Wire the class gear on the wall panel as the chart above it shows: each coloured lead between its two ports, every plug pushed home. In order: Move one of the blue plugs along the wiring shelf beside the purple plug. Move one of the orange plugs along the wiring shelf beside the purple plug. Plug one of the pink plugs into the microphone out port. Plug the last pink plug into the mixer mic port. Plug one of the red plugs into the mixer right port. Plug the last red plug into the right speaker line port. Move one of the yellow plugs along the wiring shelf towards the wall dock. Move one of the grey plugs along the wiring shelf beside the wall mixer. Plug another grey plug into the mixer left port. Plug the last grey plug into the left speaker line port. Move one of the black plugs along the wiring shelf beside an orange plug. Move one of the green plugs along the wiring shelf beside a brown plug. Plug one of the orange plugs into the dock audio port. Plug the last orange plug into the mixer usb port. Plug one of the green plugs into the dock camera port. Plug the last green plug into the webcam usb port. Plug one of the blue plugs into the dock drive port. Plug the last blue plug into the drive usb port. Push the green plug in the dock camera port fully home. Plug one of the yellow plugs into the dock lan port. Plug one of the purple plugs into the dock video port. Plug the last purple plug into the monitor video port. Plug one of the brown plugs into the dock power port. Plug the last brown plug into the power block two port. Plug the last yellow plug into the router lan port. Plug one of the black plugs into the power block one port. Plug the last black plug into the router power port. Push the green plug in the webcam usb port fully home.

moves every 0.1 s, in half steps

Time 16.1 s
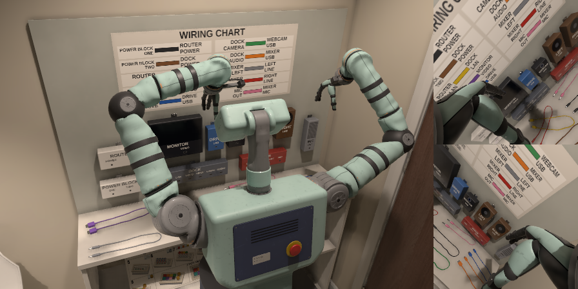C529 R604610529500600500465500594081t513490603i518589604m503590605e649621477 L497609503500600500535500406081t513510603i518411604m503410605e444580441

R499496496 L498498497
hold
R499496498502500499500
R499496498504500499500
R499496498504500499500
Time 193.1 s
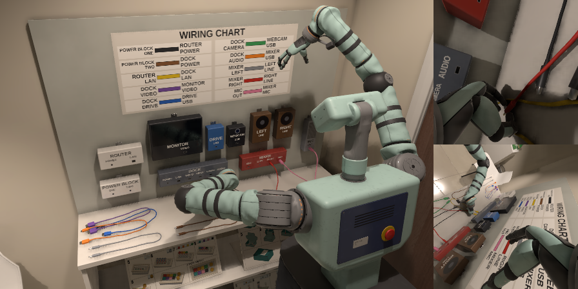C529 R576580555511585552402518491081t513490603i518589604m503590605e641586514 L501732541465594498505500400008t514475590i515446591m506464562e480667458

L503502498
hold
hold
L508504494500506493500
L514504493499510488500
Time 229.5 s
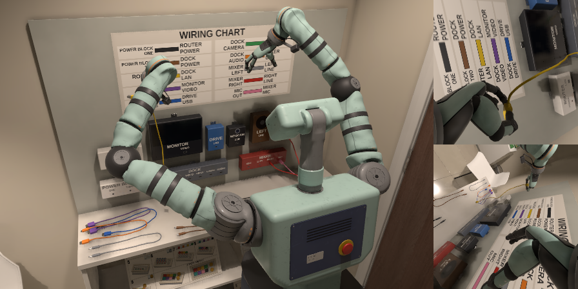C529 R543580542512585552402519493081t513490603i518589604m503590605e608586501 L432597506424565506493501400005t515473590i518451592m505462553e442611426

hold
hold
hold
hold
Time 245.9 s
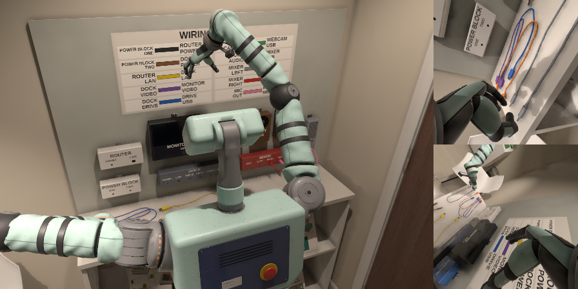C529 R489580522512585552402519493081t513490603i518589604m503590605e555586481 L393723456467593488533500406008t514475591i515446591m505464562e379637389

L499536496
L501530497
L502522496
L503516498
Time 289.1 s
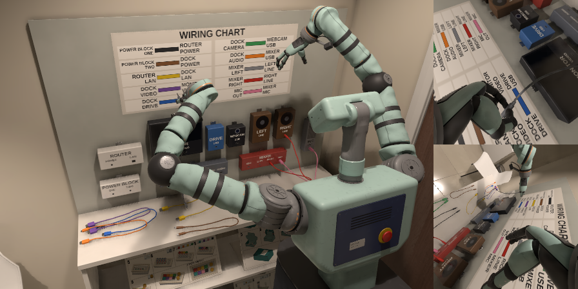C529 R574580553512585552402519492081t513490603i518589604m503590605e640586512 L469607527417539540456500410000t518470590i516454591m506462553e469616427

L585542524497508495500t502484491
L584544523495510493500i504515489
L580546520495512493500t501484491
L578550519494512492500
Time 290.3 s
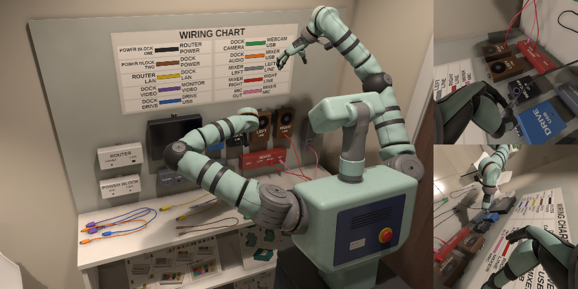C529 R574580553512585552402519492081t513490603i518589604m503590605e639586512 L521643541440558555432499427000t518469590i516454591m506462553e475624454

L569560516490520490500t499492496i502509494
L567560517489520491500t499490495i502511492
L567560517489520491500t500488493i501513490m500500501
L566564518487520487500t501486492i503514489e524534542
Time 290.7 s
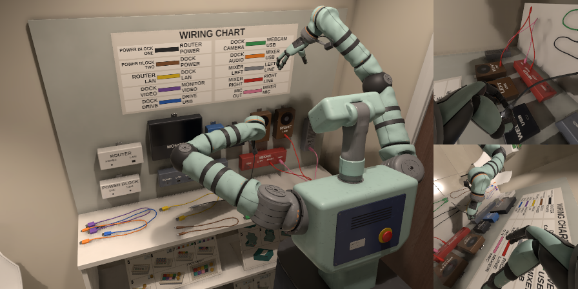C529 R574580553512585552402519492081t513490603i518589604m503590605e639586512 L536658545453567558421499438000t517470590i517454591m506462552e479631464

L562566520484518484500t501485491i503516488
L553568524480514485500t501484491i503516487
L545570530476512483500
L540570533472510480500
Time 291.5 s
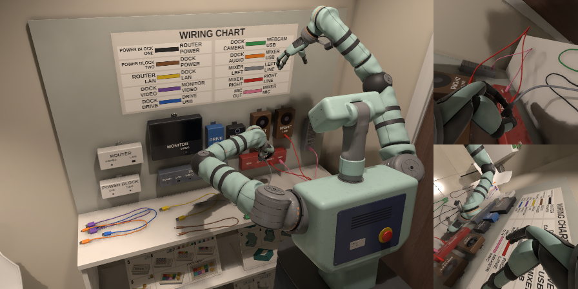C529 R574580553512585552402519492081t513490603i518589604m503590605e640586512 L557691558484594532412501452000t517469590i516454591m506462553e493648480

L522556529474504484500
L513532515486502490500
hold
L501496497t500486492i503515488
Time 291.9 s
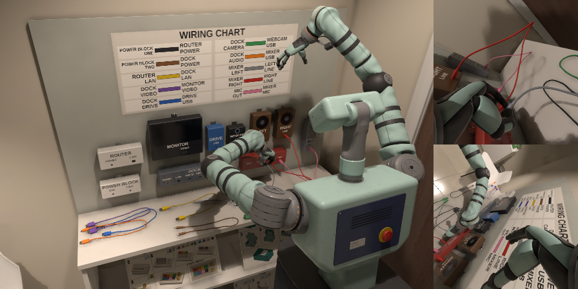C529 R574580554512585552402518492081t513490603i518589604m503590605e640586512 L560699562492598520412502453000t517469590i516454591m506462553e500653484

Lt499491496i502512492m500500499
Lt499495498i502508495
hold
L499498498i500509494
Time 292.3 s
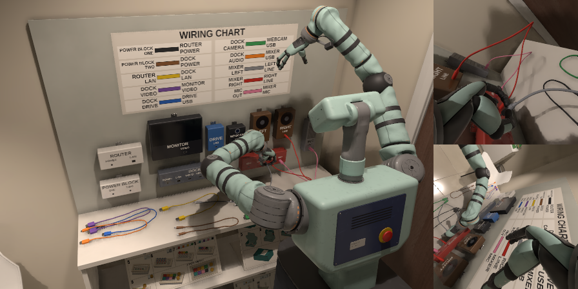C529 R574580553512585552402518492081t513490603i518589604m503590605e640586512 L560699562492598521412503453000t515470590i519454591m506462552e500653484

L499498498i497508494
L499496498
Lt502493497m500500501
hold
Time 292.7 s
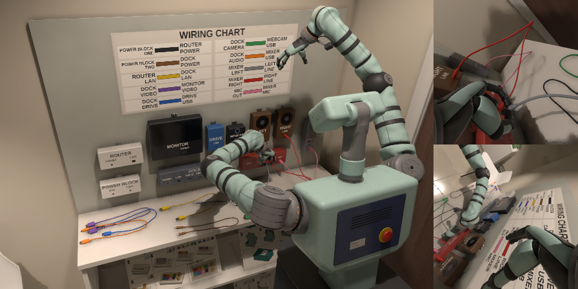C529 R574580553512585552402518492081t513490603i518589604m503590605e640586512 L560699562492598521412503453000t514470591i520455591m506462552e500653484

hold
L498516504504506502500
L494534512506510505500
L491540516509510506500t503492496i498509493
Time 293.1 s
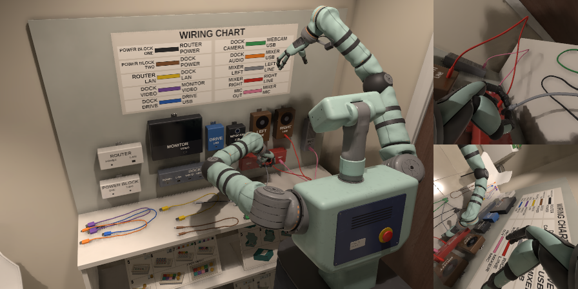C529 R574580553512585552402518492081t513490603i518589604m503590605e640586512 L559702563491597522410502456000t514470591i520455591m506462553e501656484

L494538516509510506500t503490495i498510492
L495532513509510506500t503488494i499512491
L497526509508508504500t503486493i501513490
L496518508505506504500t503487494
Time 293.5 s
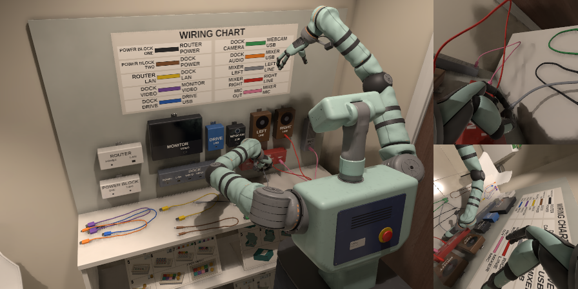C529 R574580553512585552402518492081t513490603i518589604m503590605e640586512 L557711567489595530407501464000t516470590i517454591m506462553e504662485

L497510509t502492497i501509494m500500499
L497504509t501494498i501508495
L496502508
Lt501493497
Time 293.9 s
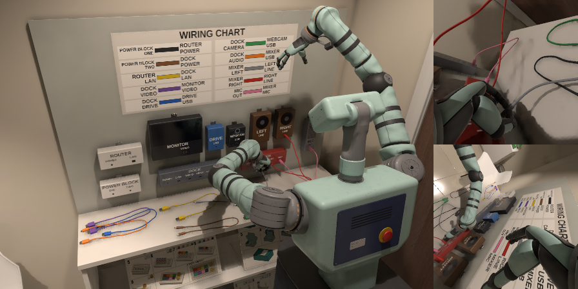C529 R574580553512585552402518492081t513490603i518589604m503590605e640586512 L557713570489595530406500465000t516470590i516454591m506462552e506663486

hold
hold
hold
L502492496
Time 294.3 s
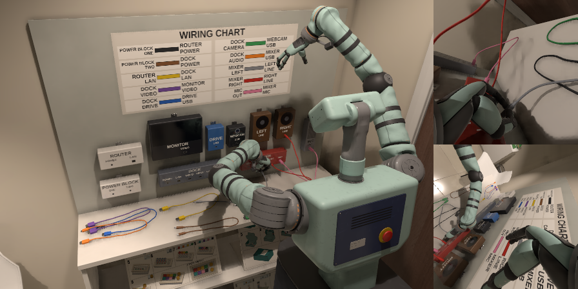C529 R574580553512585552402518492081t513490603i518589604m503590605e640586512 L556713570489595531406500465000t517470590i516454591m506462552e506663486

L504488492
L506488491
L505488494
L502490496
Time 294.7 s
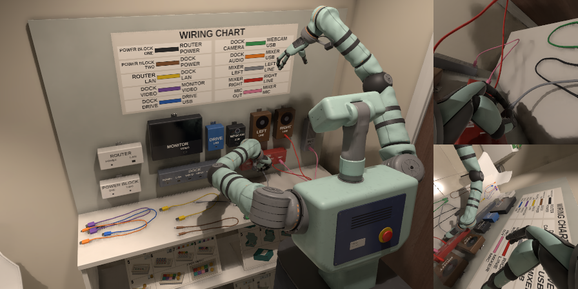C529 R574580553512585552402518492081t513490603i518589604m503590605e640586512 L557712569489595531406500465000t517470590i516454591m506462552e506662485

hold
hold
Lt500493497m500500501
hold
hold
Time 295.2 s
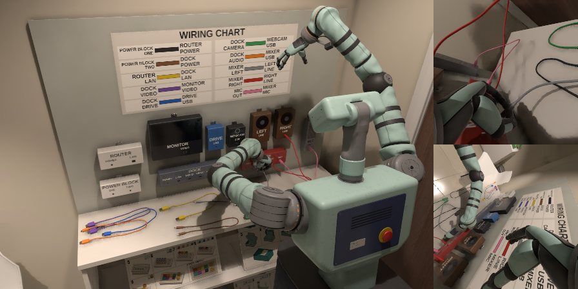C529 R574580553512585552402518492081t513490603i518589604m503590605e640586512 L557711569489595531406500465000t516470590i516454591m506462552e505662485

hold
hold
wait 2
L500496500502500499500
L499494503
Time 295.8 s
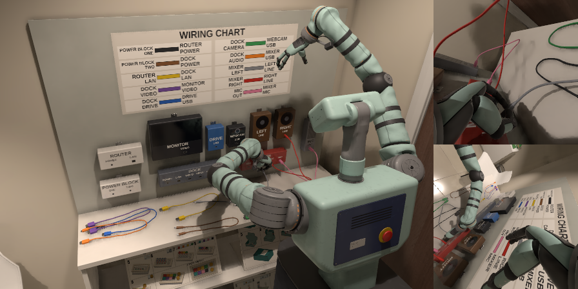C529 R574580553512585552402518492081t513490603i518589604m503590605e640586512 L557711569489594531406501465000t516470590i516454591m506462553e505662485

L498496504
L499496503501500502500t499493497i502508494
hold
L501496497
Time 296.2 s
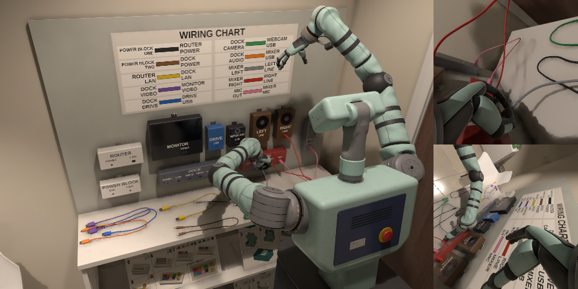C529 R574580553512585552402518492081t513490603i518589604m503590605e640586512 L557711570489594531406500465000t516470590i517454591m506462553e506662486

hold
hold
hold
L501496494
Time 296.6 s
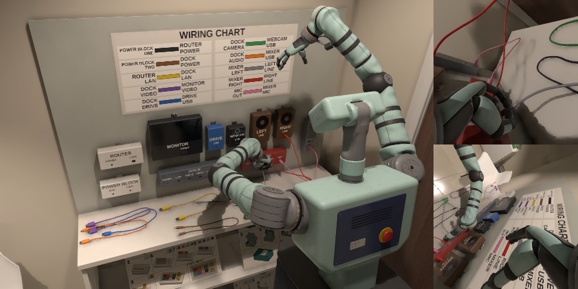C529 R574580553512585552402518492081t513490603i518589604m503590605e640586512 L557711570489594532406500465000t515470590i518454591m506462553e506662486

L500498490
L499500491
L495500493
hold
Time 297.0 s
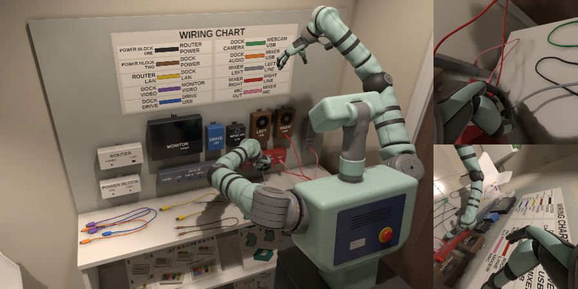C529 R574580553512585552402518492081t513490603i518589604m503590605e640586512 L556711569489594532406500465000t515470590i518454591m506462553e505663485

L499498496
hold
hold
hold
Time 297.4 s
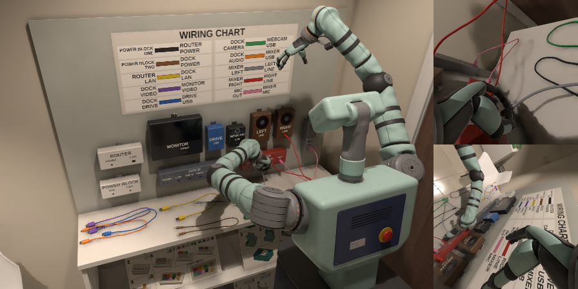C529 R574580553512585552402518492081t513490603i518589604m503590605e640586512 L556712569489594531406500465000t515470590i518454591m506462553e505663485

hold
L500498500
L498498501
L498498501
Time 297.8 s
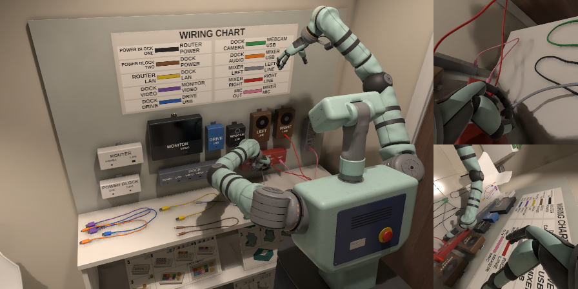C529 R574580553512585552402518492081t513490603i518589604m503590605e640586512 L556712569489594531406500465000t515470590i518454591m506462553e505663485

L498496504
L498496504
Lt502492497i500509494
Lt502490495i500510492
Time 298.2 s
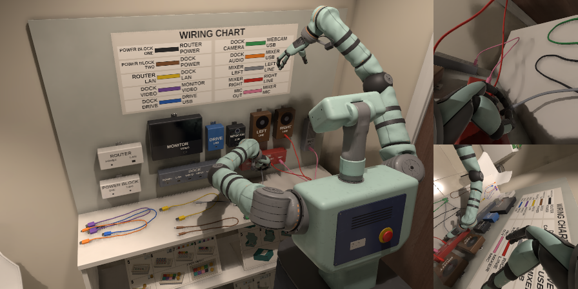C529 R574580553512585552402518492081t513490603i518589604m503590605e640586512 L556712570489594532406500465000t515470591i516454591m506462553e506663485

Lt503488494i501512492
Lt502492496i502509494m500500499
Lt501493497i501508495
hold
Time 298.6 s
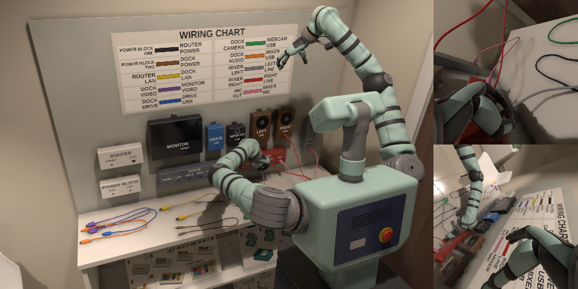C529 R574580553512585552402518492081t513490603i518589604m503590605e640586512 L556712570489594531406500465000t515470590i516454591m506462552e506663485

hold
L502498499499500498500
L506502498
hold
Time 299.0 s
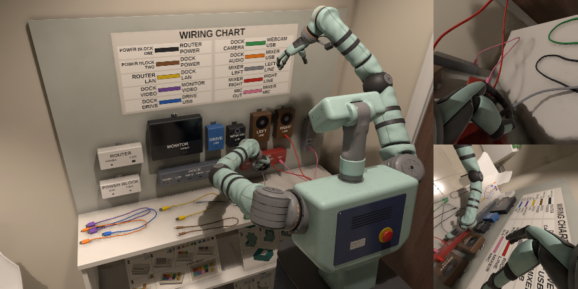C529 R574580553512585552402518492081t513490603i518589604m503590605e640586512 L556712570489594531406501465000t516470590i516454591m506462552e507663486

hold
hold
hold
L503498498500498500500
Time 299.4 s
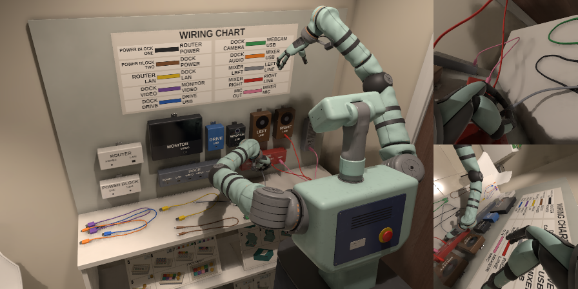C529 R574580553512585552402518492081t513490603i518589604m503590605e640586512 L557713570489594531406501465000t516470590i516454591m506462552e507663486

hold
L503498498
hold
hold
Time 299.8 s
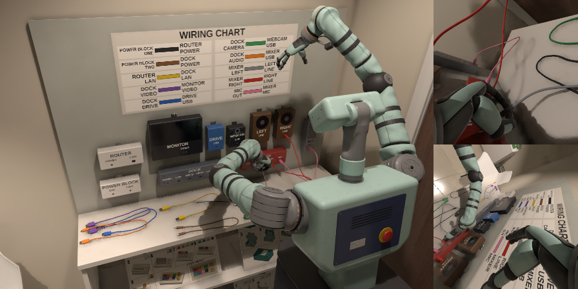C529 R574580553512585552402518492081t513490603i518589604m503590605e640586512 L557713570489594531407501464000t516470590i516454591m506462552e507663486

hold
hold
L500496500
L499496503501502502500
L499496503
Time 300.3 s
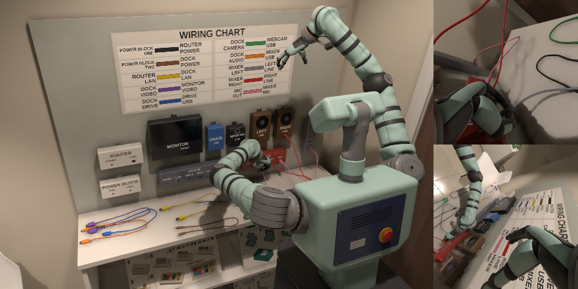C529 R574580553512585552402518492081t513490603i518589604m503590605e640586512 L557713571489594531406500465000t516470590i516454591m506462552e507663486

L498496504
Lt500491496i502509493m500500501
Lt500489495i502511492
Lt501487493i503513491
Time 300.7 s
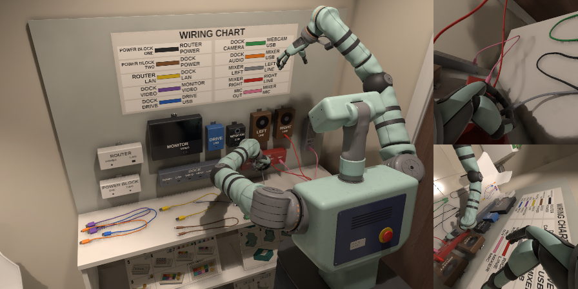C529 R574580553512585552402518492081t513490603i518589604m503590605e640586512 L557713572488594531406500465000t516471591i516454591m506462553e508663486

Lt501485491i503514489
Lt501486492i502513490
Li503514490
Lt501484491i503515489
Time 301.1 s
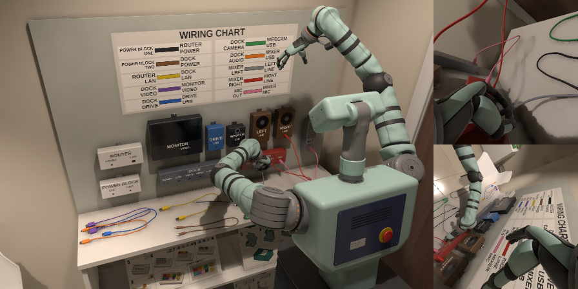C529 R574580553512585552402518492081t513490603i518589604m503590605e640586512 L557713572488594531406500465000t516470591i516454591m506462553e508663486

L502498492t501488494i503512492m500500499
L504500481t500493497i502508495
L504508471
L503520462503500501500t500492496i501509493e473508482
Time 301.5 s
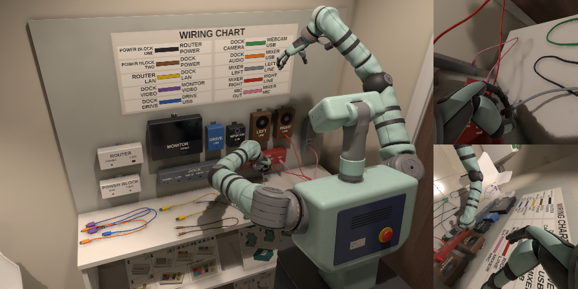C529 R574580554512585552402518492081t513490603i518589604m503590605e640586512 L557714568488594532406500465000t515471591i520454591m506462552e505664485

L499532457506500501500
L494542460506500501500t502490494i497509493m500500501
L492548471504500502500t503488494i499511492
L496546488t503492496i500509494
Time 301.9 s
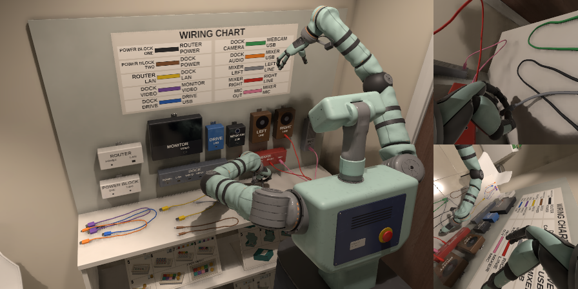C529 R574580553512585552402518492081t513490603i518589604m503590605e640586512 L556722561487593535406501465000t514470590i517454591m506462552e499668480

L498538501t502493497i500508495
L499528506
L498518504
L498512504
